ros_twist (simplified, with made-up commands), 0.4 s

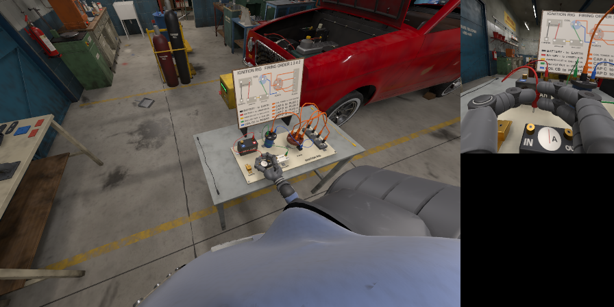R 562 -462 950, 100 -1 0, -1 -100 2, 1, tips 0 -14 159, 15 8 161, -15 11 160. Base. Camera 118 -40 1723, 56 -26 -79, -43 -90 0

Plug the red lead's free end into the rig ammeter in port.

twist: {linear: {x: -0.006, y: 0.014, z: -0.042}, angular: {x: -0.20, y: -0.19, z: 0.00}}
gripper: {position: 0.000}
thumb: {thumb_x: 0.000, thumb_y: 0.000, thumb_z: 0.000}
index: {index_x: 0.000, index_y: 0.000, index_z: 0.000}
middle: {middle_x: 0.000, middle_y: -0.003, middle_z: 0.000}
cmd_vel: {linear: {x: 0.000, y: 0.000}, angular: {z: 0.000}}
